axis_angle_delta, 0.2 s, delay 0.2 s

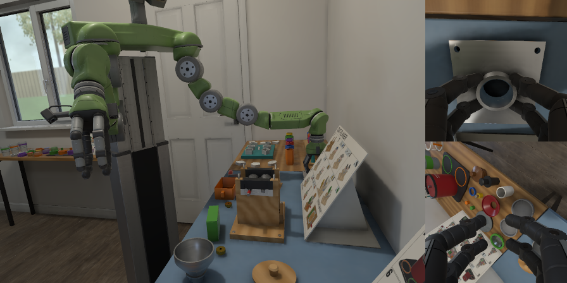R 513 -427 330, 52 -28 -81, -72 38 -59, 24, tips 18 -20 146, 18 20 147, -18 20 146, -18 -20 147. L 513 538 27, 0 0 -100, 87 49 0, 31, tips 20 23 145, 18 -24 145, -18 -23 145, -18 24 145. Base. Camera 1018 -598 466, -70 68 -21, 70 71 -8

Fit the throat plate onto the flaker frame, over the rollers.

right position: 0.0 0.0 0.0; gripper: 2.4; thumb: 0.0 0.0 0.0; index: 0.0 0.0 0.0; middle: 0.0 0.0 0.0; ring: 0.0 0.0 0.0
left position: -1.8 -1.5 7.9; rotation: 0.19 -0.13 -0.97 0.5; gripper: 1.6; thumb: -0.2 -3.1 -1.6; index: 0.1 4.5 -2.7; middle: 0.1 4.5 -2.7; ring: 0.1 -4.6 -2.7
base: 0.0 0.0 0.0
